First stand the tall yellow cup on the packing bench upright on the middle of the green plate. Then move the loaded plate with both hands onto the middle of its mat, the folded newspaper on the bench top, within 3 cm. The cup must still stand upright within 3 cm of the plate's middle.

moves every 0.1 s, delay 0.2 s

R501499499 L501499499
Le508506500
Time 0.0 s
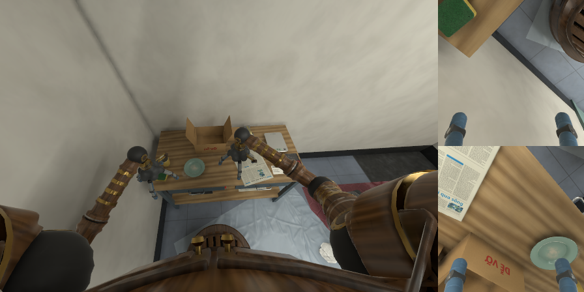C555 R528717366500600500400500494195t500390679i609500679m500609679r391500679e606653298 L406714337500600501600500506196t500610679i610500679m500390679r390500679e371657239

Le520514498
Le527518497
Le530518498
Le530517499
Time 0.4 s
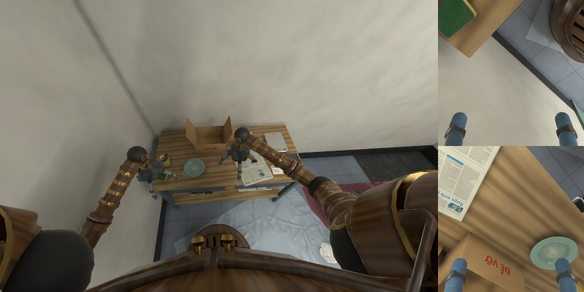C555 R528717366500600500400500494195t500390679i609500679m500609679r391500679e607653298 L406714337500600501600499506196t500610679i610500679m500390679r390500679e375660238

R500500499 Le530516500
Le531515501
Le531513502
Le531512503
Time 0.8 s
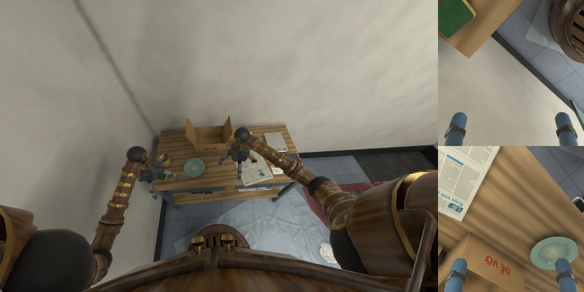C555 R528717366500600500400500494195t500390679i609500679m500609679r391500679e606653298 L406714337501600501600499506196t500610679i610500679m500390679r390500679e387668236

Le530511503
Le530510504
Le530509505
Le529508506
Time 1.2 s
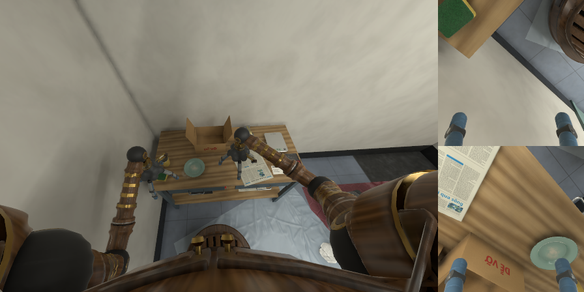C555 R528717366500600500400500494195t500390679i609500679m500609679r391500679e606653298 L406714337501600501600499506196t500610679i610500679m500390679r390500679e401673236

Le527507506
Le526506506
Le525505506
Le522504506
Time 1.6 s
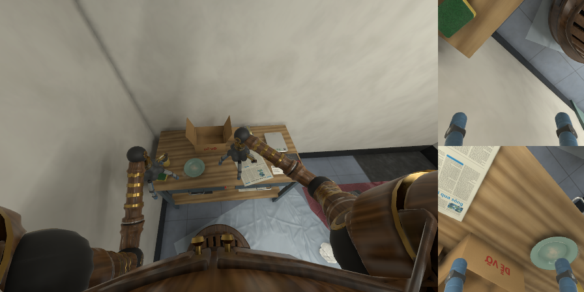C555 R528717366500600500400500494195t500390679i609500679m500609679r391500679e606653298 L406714337501600501600499506196t500610679i610500679m500390679r390500679e412676237

hold
hold
hold
hold
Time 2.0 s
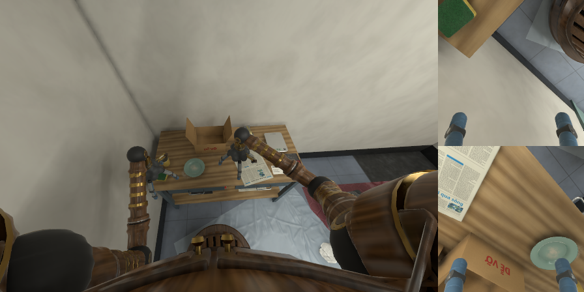C555 R528717366500600500400500494195t500390679i609500679m500609679r391500679e606653298 L406714337500600501600500506196t500610679i610500679m500390679r390500679e419678238

R500501499 L500501498e505503503
R500506499e499507501 L500506499e505508503
R501513499e500514501 L500514499e504515503
R500520499e500519501 L500521499e503520502
R500526499e499522500 L500526499e501521500
